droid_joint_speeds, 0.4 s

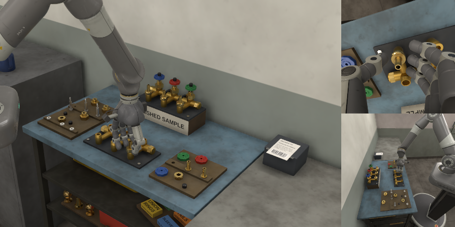R joints 18 37 27 119 -42 36 -87, 520 40 65, 0 0 -100, -35 93 0, 37, tips 0 -32 176, 30 29 178, 0 29 178, -30 29 178. Torso joints 809. Base. Camera 324 -1283 917, 22 85 -48, 97 -24 2

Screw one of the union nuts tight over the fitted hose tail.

[0.31, 0.12, 0.35, 0.02, -0.47, 0.11, -1.66, 0.76, 0.000, 0.000, 0.000, 0.000, 0.000, 0.000, 0.000, 0.000, 0.000, 0.000, 0.000, 0.000, 0.000, 0.000, 0.000, 0.000]
